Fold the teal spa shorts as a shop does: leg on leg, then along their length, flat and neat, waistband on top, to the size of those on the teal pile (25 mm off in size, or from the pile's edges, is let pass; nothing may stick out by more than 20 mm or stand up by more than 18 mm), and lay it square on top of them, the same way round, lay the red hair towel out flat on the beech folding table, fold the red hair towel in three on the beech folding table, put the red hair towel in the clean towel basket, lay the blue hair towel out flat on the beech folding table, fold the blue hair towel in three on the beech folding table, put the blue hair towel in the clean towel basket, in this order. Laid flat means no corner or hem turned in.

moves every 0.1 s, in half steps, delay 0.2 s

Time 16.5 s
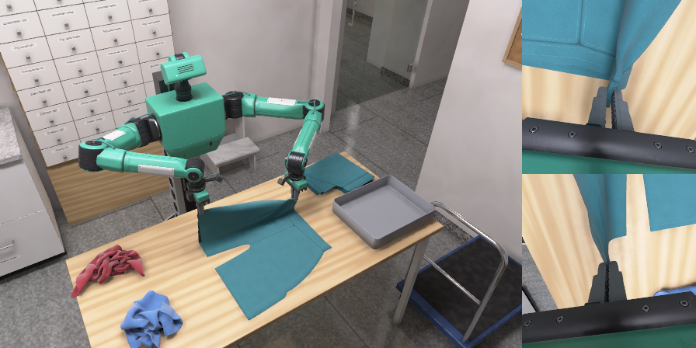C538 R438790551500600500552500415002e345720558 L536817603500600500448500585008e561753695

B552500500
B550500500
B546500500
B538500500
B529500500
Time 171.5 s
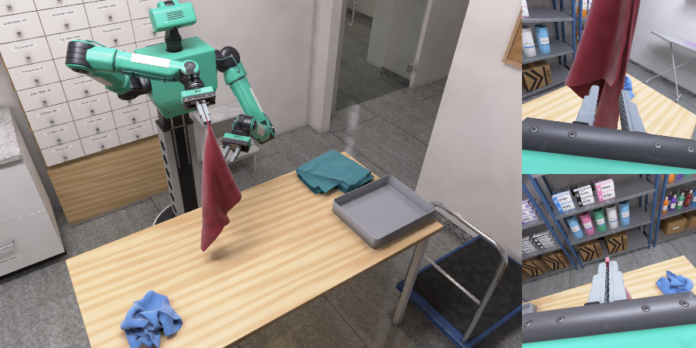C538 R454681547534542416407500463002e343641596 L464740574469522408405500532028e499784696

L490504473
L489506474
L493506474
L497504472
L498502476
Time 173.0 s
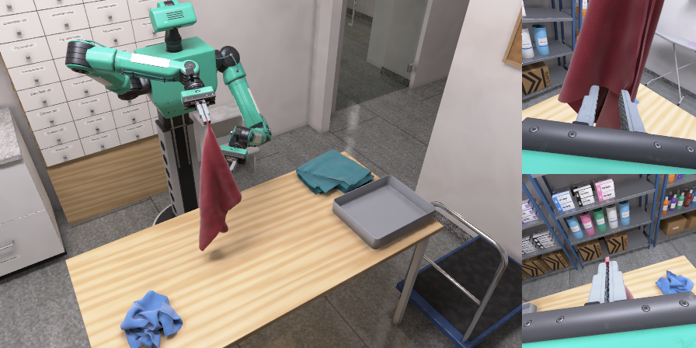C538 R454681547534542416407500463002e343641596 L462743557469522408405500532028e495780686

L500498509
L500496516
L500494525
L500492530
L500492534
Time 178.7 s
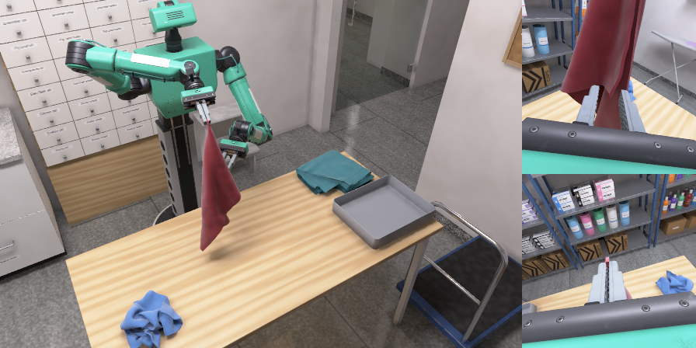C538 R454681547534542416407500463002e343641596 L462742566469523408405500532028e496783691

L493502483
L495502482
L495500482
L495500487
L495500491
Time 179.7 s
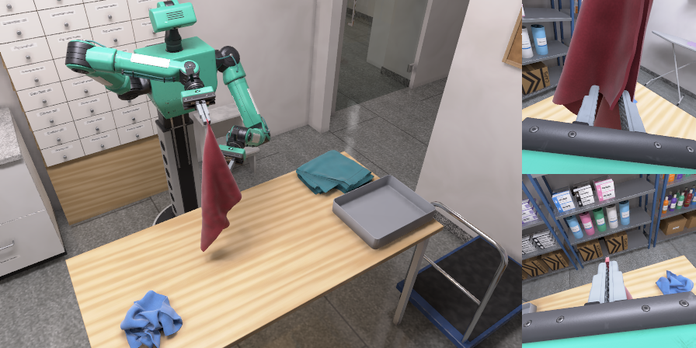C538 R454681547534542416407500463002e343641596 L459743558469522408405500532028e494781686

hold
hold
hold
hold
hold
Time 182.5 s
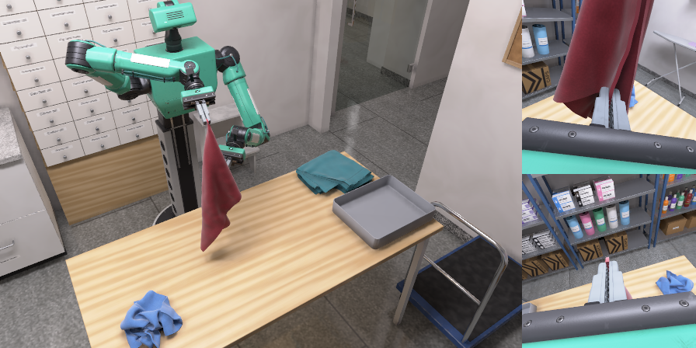C538 R454681547534542416407500463002e343641596 L459743558469523407405500531003e493781686

hold
hold
hold
hold
hold
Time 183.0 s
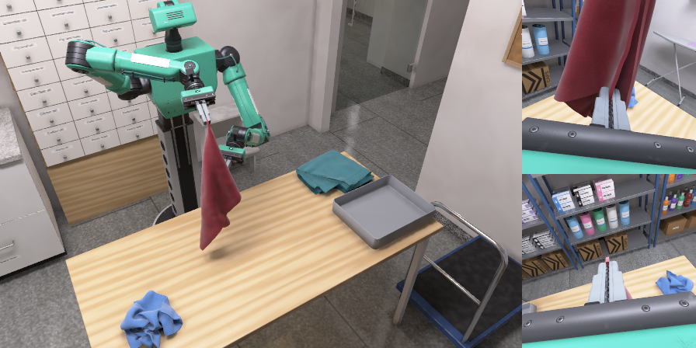C538 R454681547534542416407500463002e343641596 L459743558470523407405500531003e493781686

hold
hold
hold
hold
hold
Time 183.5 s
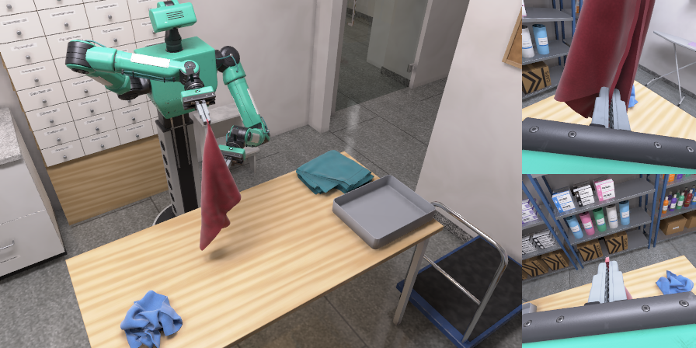C538 R454681547534542416407500463002e343641596 L459743558470523407405500531003e493781686

hold
hold
hold
hold
hold
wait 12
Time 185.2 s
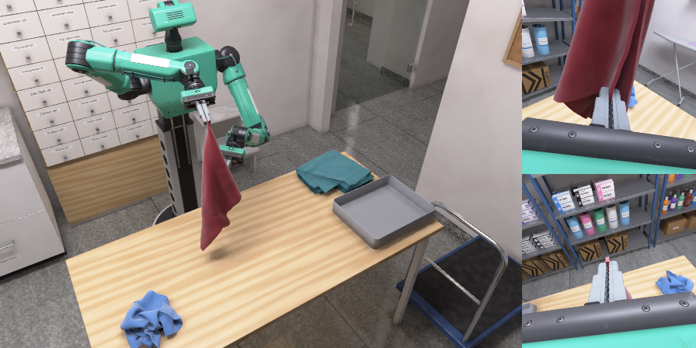C538 R454681547534542416407500463002e343641596 L459743558470523407405500531003e493781686

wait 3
R503496501 L510494506500500496500
R506496499501498502500 L520492507501500493500
R508498498504494503500 L527492508502500490500
R509498495504492503500e503502496 L528490510501500488500
R508496494503492501500 L532488510501498486500
R511496494502492504500 L535488511500498484500
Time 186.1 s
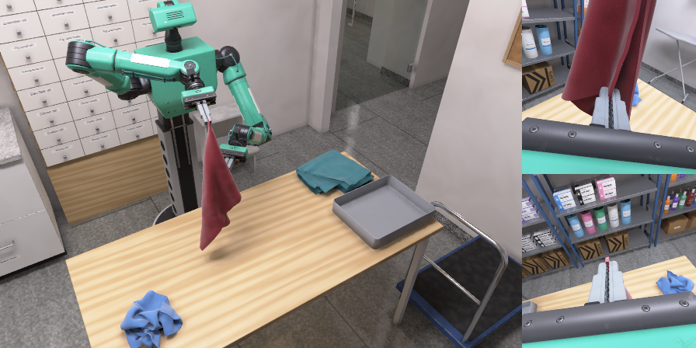C538 R455681547535544417408500461002e343641596 L463743559471525408405504531003e496779686

R512498493504492503500 L540488511500498484500
R516498491504490503500 L544486510502498483500
R517496489502488504500 L549482510503498480500
R517496489503486505500 L553480510504498478500
R519498490503486505500 L556478511504498478500
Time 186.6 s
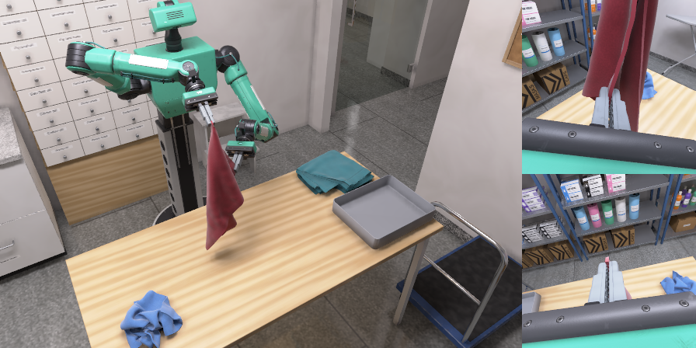C538 R458681544540547422411499454002e343642595 L473740561476529408406516530003e505775688

R521498489503484505500 L559476509503498476500
R523498488500482504500 L564474509505498475500
R524498485500482504500 L566472508506498474500
R527498483500482504500 L567468507505498472500
R529496482498480505500e520514491 L569466506505498472500
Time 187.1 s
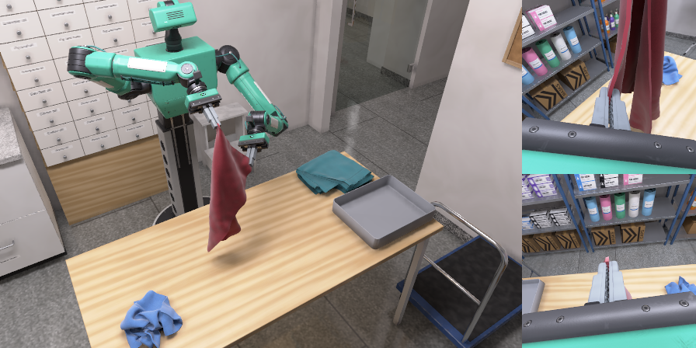C538 R464681540548551429419496442002e345645592 L488735562485537408411535529003e516766689

R530498484496478505500e519514490 L569464506507498471500
R531498486495478503500 L568462504507498471500
R531496486495478503500 L570460503509498470500
R531498486495478503500 L569460502510496472500
R533500485492478502500 L571456501510496472500
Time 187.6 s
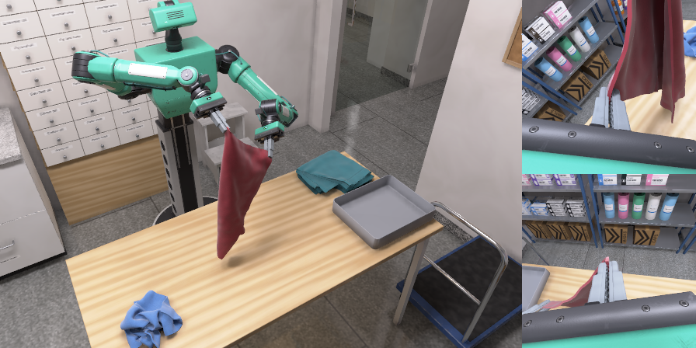C538 R472681534558553438431491428002e348649590 L506726563497545411422555530003e527752689

R534500484490478503500 L571454501512498471500
R534498484489476501500 L572452500513498473500
R538498486489476501500 L570452499513498473500
R537500485489476501500 L568452495512498476500
R538500482488478499500 L567450494510498476500
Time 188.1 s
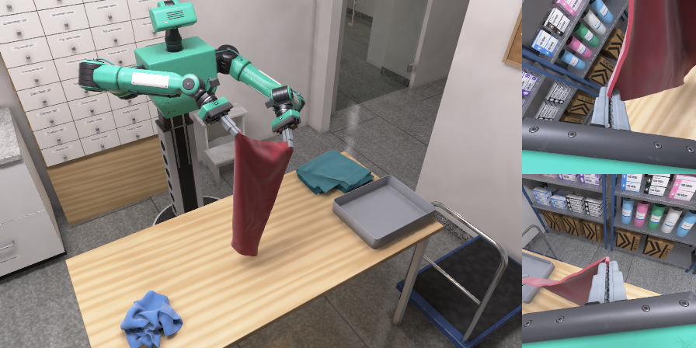C538 R481682529568551447447484417002e354655586 L526715563512553416437570535003e534736687

R537500480488478499500 L563452491509498479500
R536500483489478501500 L560452488508500482500
R535500481491480500500 L553454485508500485500
R533500480490482498500 L548456483506500486500
R532500483489484497500 L545458483505500488500
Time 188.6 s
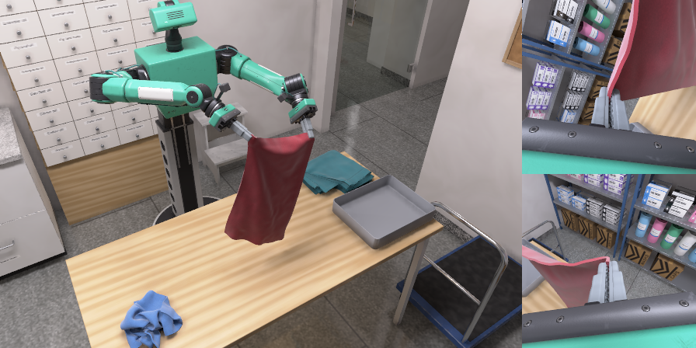C538 R492682524577547458466476409002e362665582 L543703560524557422451577542003e536721683

R529498482490484498500 L543460484503500489500
R529500482492486498500 L539462484503502489500
R527500483492488498500 L534464484504500491500
R524500485492490498500 L532466483503500494500
R520498487492490498500 L525468484502500495500
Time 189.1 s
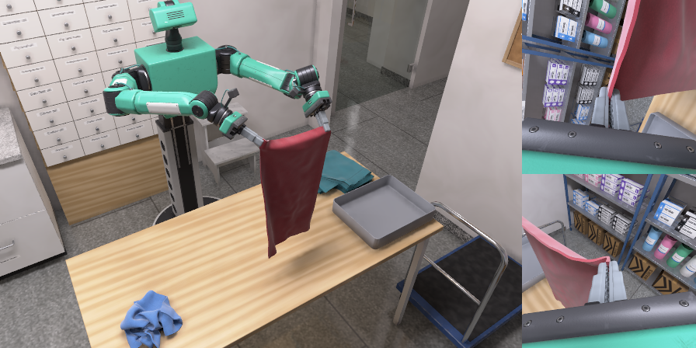C538 R500683519583544466478469407002e373676580 L555694555529558424459579545003e533709677

R518498488495490498500 L525470487502500495500
R518498491495492498500 L521474489502500495500
R514500492495494498500 L519478490502500495500
R511500494495494498500 L513480491
L505486497
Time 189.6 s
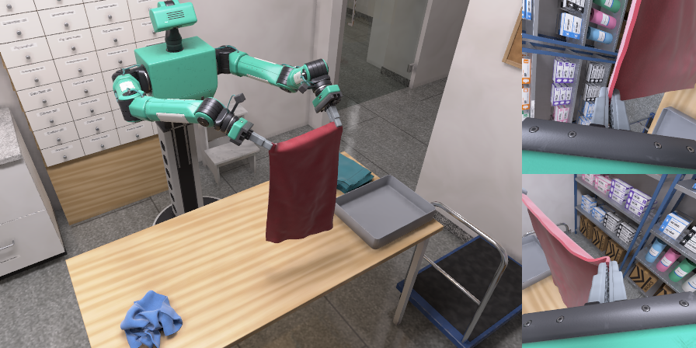C538 R507683514587540472487464408002e385682583 L564686549532559426464580548003e528698671

R497498504
L497498504499500498500
hold
hold
hold
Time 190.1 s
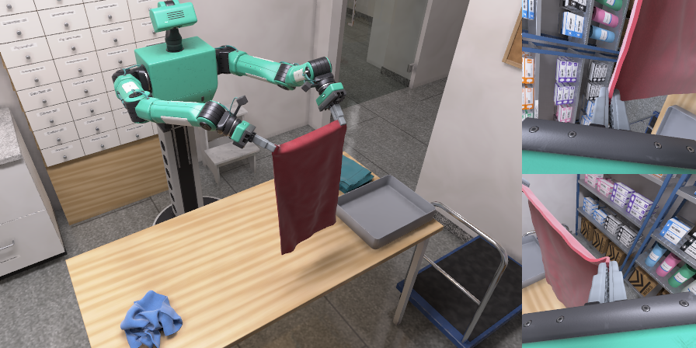C538 R509684512588539474489462408002e389683584 L566683548533559426465580548003e526695669

R494498506 L496498505
R492498506 L494498506
hold
hold
hold
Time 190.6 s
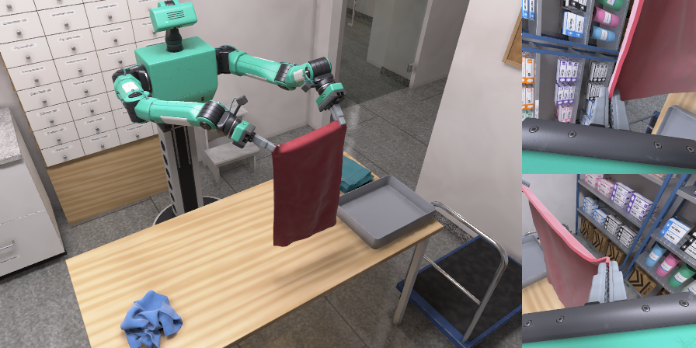C538 R509684512588539474489462408002e388683584 L566684548533559426465580548003e526695669

hold
hold
hold
hold
hold
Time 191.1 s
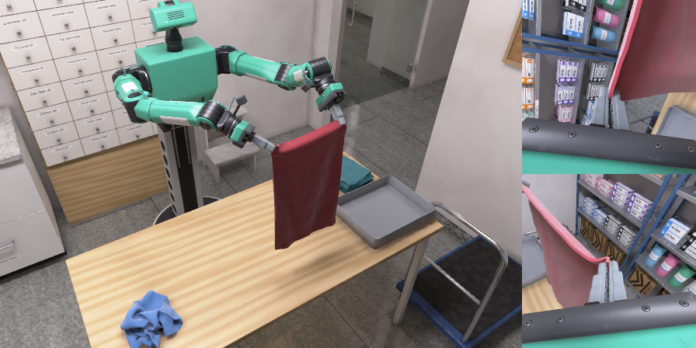C538 R509684512588539474489462408002e388683584 L566684548533559426465580548003e526695669

hold
hold
hold
hold
hold
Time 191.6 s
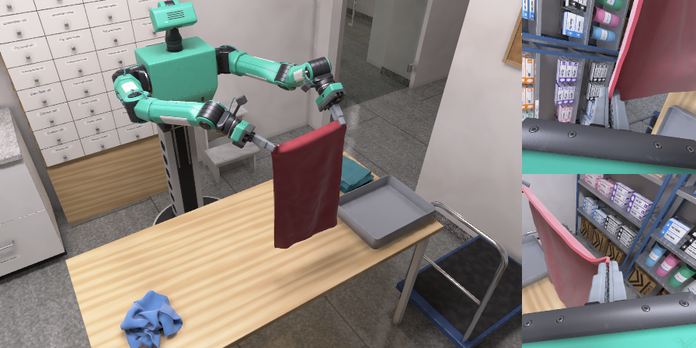C538 R509684512588539474489462408002e388683584 L566684548533559426465580548003e526695669

hold
hold
hold
hold
hold
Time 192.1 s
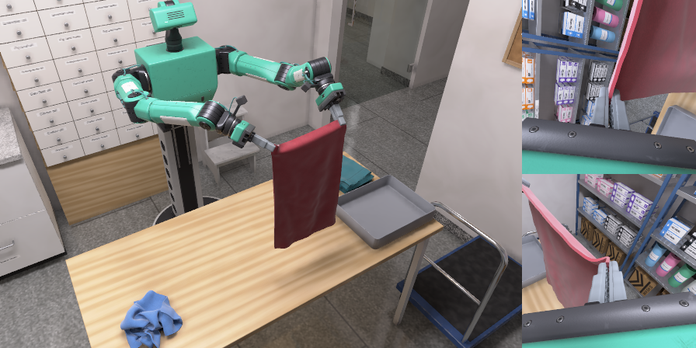C538 R509684512588539474489462408002e388683584 L566684548533559426465580548003e526695669

hold
hold
hold
hold
hold
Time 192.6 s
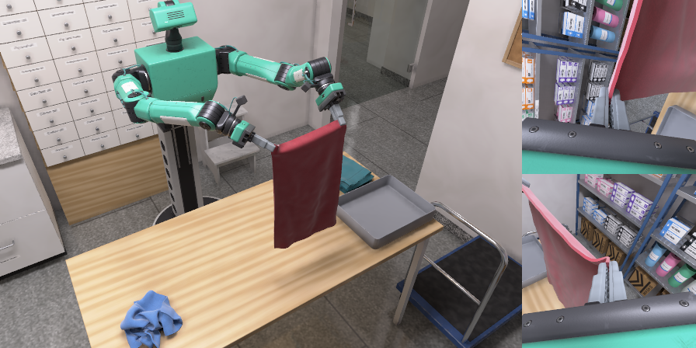C538 R509684512588539474489462408002e388683584 L566684548533559426465580548003e526695669

hold
hold
hold
hold
hold
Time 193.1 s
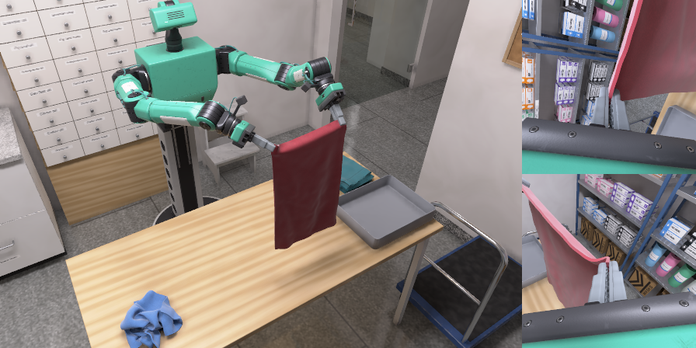C538 R509684512588539474489462408002e388683584 L566684548533559426465580548003e526695669

R494498506
R494504506e515510508 L496504502e486506487
R496516505e518522508 L496516502e486518487
R496530505e518538508 L496532502e490532490
R496544505e516550505 L497542504e492540493
R496554505e513558502 L498554505e494550494
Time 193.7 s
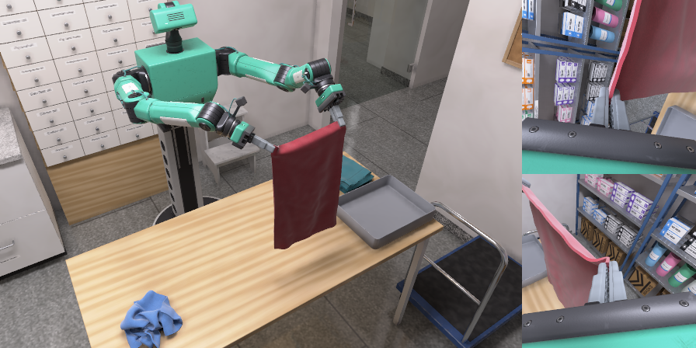C538 R509686513588539474489462408002e388685584 L565685548533559426465580548003e526697669

R496556505e513558502 L497556504e495552496
R496552505e513556502 L497552504e494548494
R497544506e514550506 L496542505e491542491
R495542507e514548506 L496540505e491540491
R494542506e516550505 L496542505e491542491
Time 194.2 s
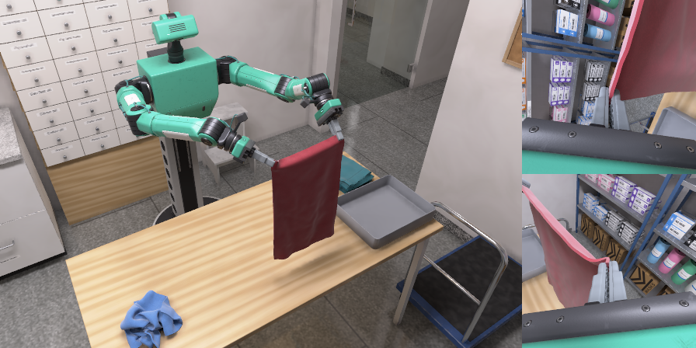C538 R509700512588539474489462408002e388698583 L566700548533559426465580548003e526711669

R496542505e517552507 L497542504e491542491
R497542504e517552507 L496542502e491540491
R496540505e516548505 L496540502e491538491
R496538505e517548507 L497538504e491538491
R496530505e521544509 L497530504e488532490
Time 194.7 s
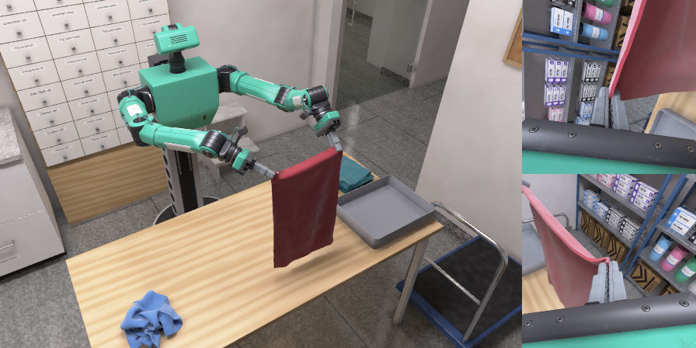C538 R509712512588539474489462408002e388710583 L566711548533559426465580548003e526723669

R497520506e520532507 L497518504e490522490
hold
hold
hold
R490506512501496502500 L492508511503500501500
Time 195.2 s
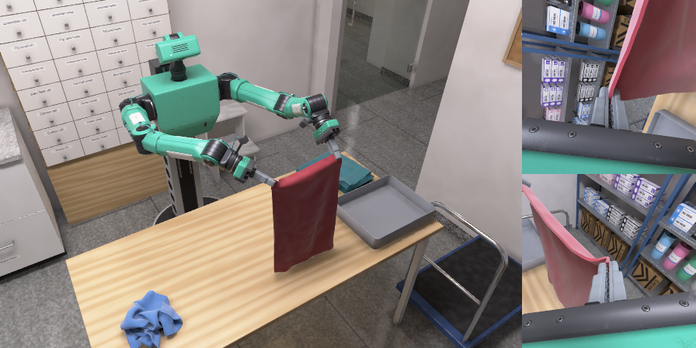C538 R509719513588539474489462408002e388718584 L566718548533559426465580548003e525731669

R484514520503492501500 L487516518
R478520527503490501500 L480522527504500503500
R477520533503488501500 L477522528504502503500
R475524538502486504500 L475526534505502504500
R474528544502486504500 L475530538506500506500
